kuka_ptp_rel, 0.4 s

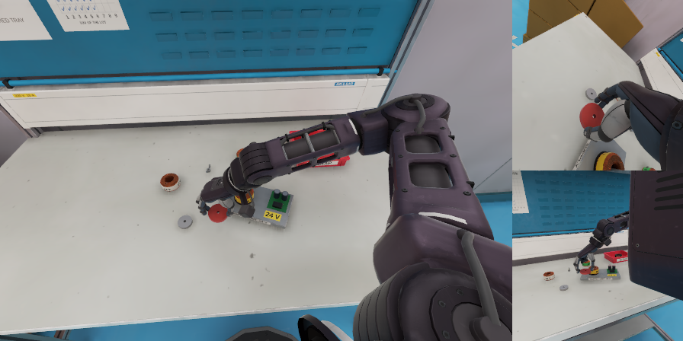R joints 89 56 -109 126 59 -41 30, 420 -93 84, 0 0 -100, 62 78 0, 46, tips 11 14 104, 19 75 107, 6 70 106, -8 36 47, -18 35 42. Torso joints 639. Base. Head -28 48. Camera 120 -39 558, 59 -31 -74, -47 -88 0

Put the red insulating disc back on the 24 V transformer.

PTP_REL {A1 5.66, A2 6.40, A3 -1.01, A4 -11.30, A5 25.02, A6 1.57, A7 -29.17}
GRIP(30.8)
SET_thumb({thumb_x 1.0, thumb_y -0.6, thumb_z -0.5})
SET_middle({middle_x -0.7, middle_y 1.0, middle_z 0.6})
SET_torso({t1 -0.9})
